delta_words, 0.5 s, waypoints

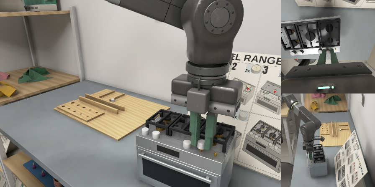R 107 239 359, 0 100 0, 83 0 -56, 15. Base. Camera 393, -1 36 93, 100 4 0

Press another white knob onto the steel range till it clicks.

R left 1 down 10 close 15 B500500500
